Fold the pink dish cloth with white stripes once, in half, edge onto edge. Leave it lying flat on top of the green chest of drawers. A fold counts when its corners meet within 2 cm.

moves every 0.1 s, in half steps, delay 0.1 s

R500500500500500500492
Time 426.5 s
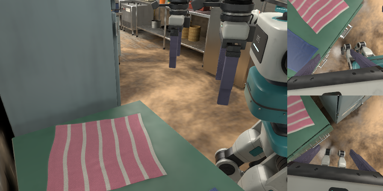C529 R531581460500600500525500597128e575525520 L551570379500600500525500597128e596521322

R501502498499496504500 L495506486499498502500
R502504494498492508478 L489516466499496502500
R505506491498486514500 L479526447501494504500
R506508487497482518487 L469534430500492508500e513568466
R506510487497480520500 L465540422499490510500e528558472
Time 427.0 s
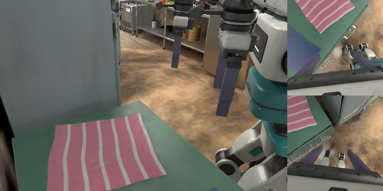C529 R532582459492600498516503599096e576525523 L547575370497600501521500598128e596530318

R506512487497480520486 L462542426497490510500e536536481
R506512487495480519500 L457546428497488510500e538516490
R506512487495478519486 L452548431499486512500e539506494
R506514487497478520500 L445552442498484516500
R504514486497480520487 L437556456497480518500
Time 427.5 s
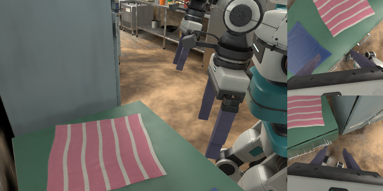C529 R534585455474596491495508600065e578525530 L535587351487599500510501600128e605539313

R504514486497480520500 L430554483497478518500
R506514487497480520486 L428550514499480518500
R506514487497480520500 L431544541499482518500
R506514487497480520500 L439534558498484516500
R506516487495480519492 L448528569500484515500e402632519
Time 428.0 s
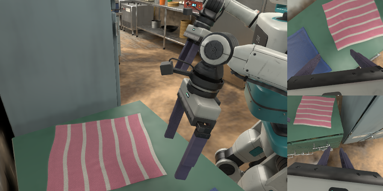C529 R535589451458589482474508596038e580527536 L517601353473596495491503600128e598547313

R506516487495480519500 L452522576501486513500e399620543
R508516488497480520500 L457514584499488512500e401590558
R508516488497480520500 L462512587499490510500e416556558
R508518486497480520500 L466512588500492508500e428520553
R508518488497480520500 L468510589500492508500e435502549
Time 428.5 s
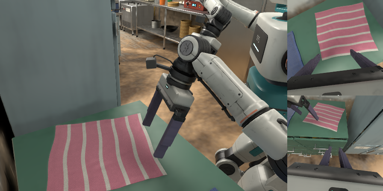C529 R537593448446579469455504589030e581531542 L505606375463593491479501598128e571576325

R505516489497482518500 L473506578500492508500e444492545
R505512491497486512500 L480504559500494506500e459490537
R504508493498490508500 L488504536e478492521
L496502515
hold
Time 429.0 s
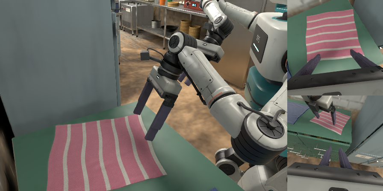C529 R538597445442571460443500582030e582536546 L499608391459591488474501596128e557574336

hold
L501516502
L501530504
L499534504
L499532502
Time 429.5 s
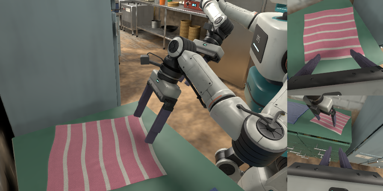C529 R538597445442571460443500582030e582536546 L499612392459591489474500597128e557575336

L499530502
L500524500
L500520500
L500514500
L500508500
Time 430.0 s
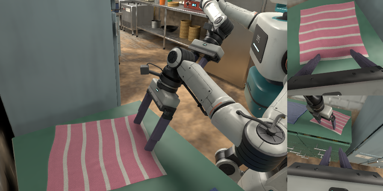C529 R538597445442571460443500582030e582536546 L499619392459591489474500597128e559578335

hold
hold
L500506500
L500508500
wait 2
R501498496499500502500 L508506508500498500500
R504496493497502505500 L516504519500494500500
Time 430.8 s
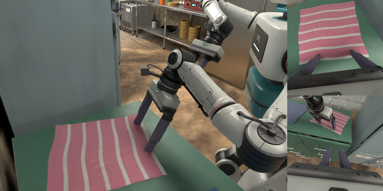C529 R538597445442571460443500582030e582536546 L499619393459590489474500596128e559578335

R505496491496504507500 L525504530501490498500
R503498490496504507500 L531504537501486498500e476506529
R505498489494504507500 L535504540501486498500e473498530
R505500491494504509500 L535504540501488498500e473490530
R505500489494504509500 L528504533501490498500e479492525
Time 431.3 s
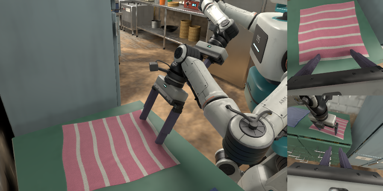C529 R540596442436565459446500584030e580537544 L507619401460590484463500593128e554579341

R505502489495504509500 L520502524500492500500e482488520
R505504491495504509500 L511490513e487478509
R503506490496502507500 L501474504501500498490e492468500
R491504481497502503500 L479470492500500500488e499464489
R479504471 L458474480499500502468e501458488
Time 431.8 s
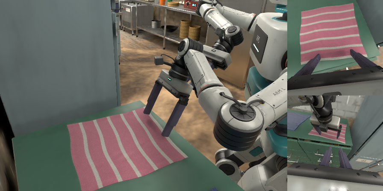C529 R541597439430558458449500586030e577541541 L509616405461590483459500591128e549574345

R467508460500500500500 L438476471499500504500e504454486
R459508452 L425472465498500506460e505468489
R458510449 L419472463498500508469e504482493
R458514449 L415478461498500508464
R458516449 L413484460496500507500
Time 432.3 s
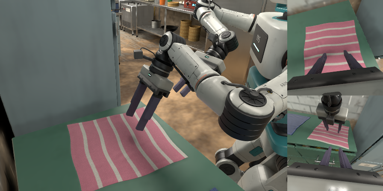C529 R530599427430558458449500586030e571543530 L490609397457588481459500591064e550564343

R460516450 L415488462496500507477
R459516452 L415492462497502510500
R459518452 L413496462497502510500
R459522452 L413504462495500509500
R463522455 L416510465495500509500
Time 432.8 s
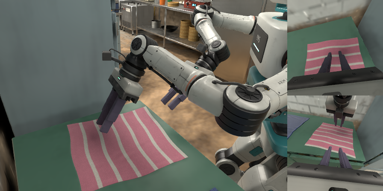C529 R519604413430558458449500586030e567548516 L466606385452585478459500591030e549563345

R471518463 L433512472498500508500
R478514473 L454510479498500506500
R490508485 L475506491
hold
hold
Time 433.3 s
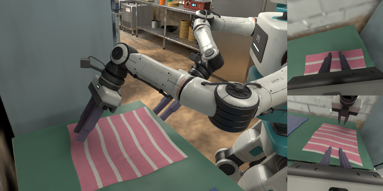C529 R512608405430558458449500586030e566552507 L453609380448582477459500591030e546564349

hold
R498512491 L497514489
R496526482 L493528479500502500500
R497532481 L491534481
R497532487 L494532490
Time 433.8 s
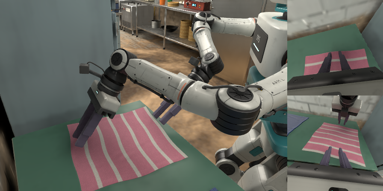C529 R512612403430558458449500586030e565554504 L452613377448582477460500592030e547565348

R499528496 L499526498
R500524500 L499522498
R500518500 L501518498
R500514500 L500514500
R500508500 L500508500
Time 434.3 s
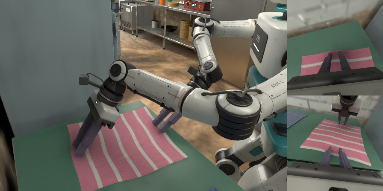C529 R512618402429557458449500586030e565558502 L451619376448582477460500592030e547568347

L500508500500500500500
hold
hold
R500508500501500498490 L500508500501500498490
R500508500501500496490 L500506500501500496490
R500508500503500497490 L500506500501500496490
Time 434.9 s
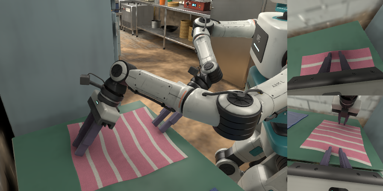C529 R512618402429557458449500586030e565559502 L451619376447582477460500592030e548568347

hold
R500508500501500496490
R499508502501500496490 L500506500501500498490
R499508502503500497490 L500506500501500496490
L500506500501500496495
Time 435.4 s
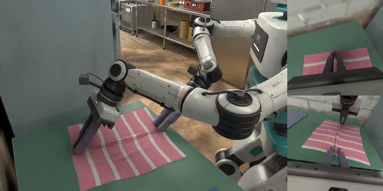C529 R512618402430558458449500586020e565558502 L451619376448582477460500592010e547568347

R500508500501502496495 L500506500501500498495
R500508500501502496495 L500506500501500498500
R500508500503500497500
R500506500 L498504499501500496500
R500494500 L500494500
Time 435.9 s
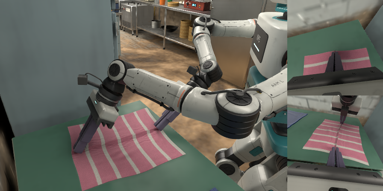C529 R512618402430559459449500586003e565558501 L451619376449583478460500592002e547568348

R500478500 L500478500
R501450498 L501448498
R503428495500500500500 L502426494499500502500
R505420491 L505420491499500504500
R505420489499500502500 L505422489
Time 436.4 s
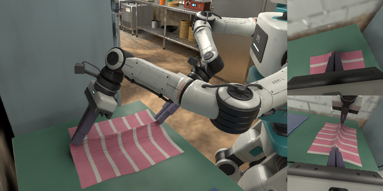C529 R512608401431560459449500586002e566551502 L452609375450584478460500592002e547564348

R506420487 L506420487499500502500
R508420486498500501500 L506420485
R509420484497500503500 L507420483499500502500
R507426483 L506426485
R505456489 L505456489
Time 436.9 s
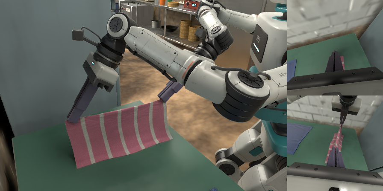C529 R514586398430558459449500586002e568539500 L453586371448582478460500592002e547555347

R501486496 L501488496
hold
hold
L500500500499500502500
hold
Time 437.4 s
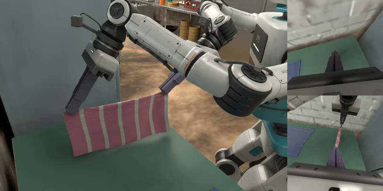C529 R514580396430558459449500586002e569536499 L454581370448582478460500592002e547553347

hold
hold
hold
hold
hold
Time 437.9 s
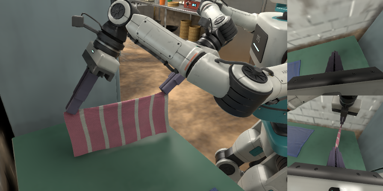C529 R514580396429558459449500586002e569536499 L454581370447582478460500592002e548553346

hold
hold
hold
hold
hold
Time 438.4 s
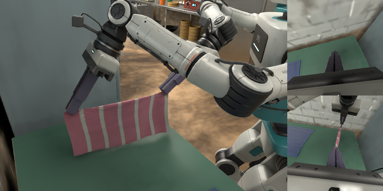C529 R514580396429558459449500586002e569536499 L454581370447582478460500592002e548553346

hold
hold
hold
R499502502 L499502502
R494514515 L494514515
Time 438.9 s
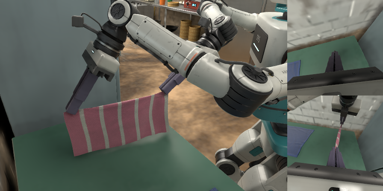C529 R514580396429557459449500586002e569536499 L454581370447582478460500592002e548553346

R488528530 L488528530
R480536542 L481536540
R479538548 L479538548
R478540550 L478542552
R478544550 L478542552
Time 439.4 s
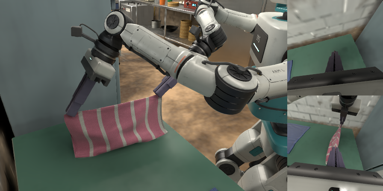C529 R510589406429557458449500586002e568540507 L450589380447582478460500592002e544555352

R482544545 L482542545
R483540539 L483542539
R484540537 L484540537
R483540539 L484540537
R484542537 L484540537
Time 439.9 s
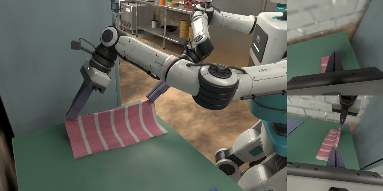C529 R505600418430557458449500586002e567547517 L444601392447582477460500592002e540559362

R484540537 L484540537
R484540537 L484540537
R486540538 L484538537
R486538536 L486538536
R485532531 L487534532
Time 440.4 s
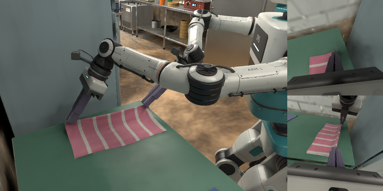C529 R500612428429557458449500586002e568554526 L440612402447582477460500592002e537563373

R490524522 L490522522
R494514515 L494512513
R498506508 L498506506
hold
hold
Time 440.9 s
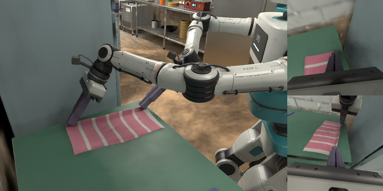C529 R498616433430557458449500586003e569557529 L438617407447582477460500592002e536565380

hold
R498500499500500500509 L498500501500500500510
R498500501
R499500504 L499500504
R499500504500500500512 L498500506500500500512
R497500505 L496500507
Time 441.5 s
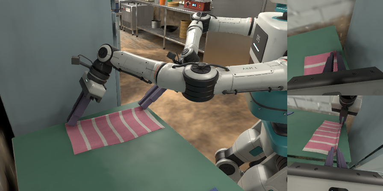C529 R498616433429557458449500586021e569557530 L438617407447582478460500592021e536565381

R495498511500500500508 L495500509500500500508
R494496515 L494496515
R493492517 L493492519
R494484513 L494482513
R500472508 L498470508
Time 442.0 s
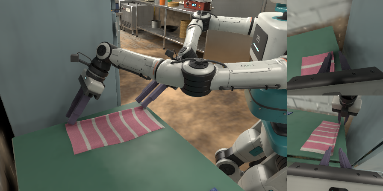C529 R497615437429557458449500586030e570556532 L436616411447582478460500592030e536564386

R514458510 L509454505
R526448517 L520442510
R535442522 L524432511
R538440521 L526432511
R532444519 L524438511
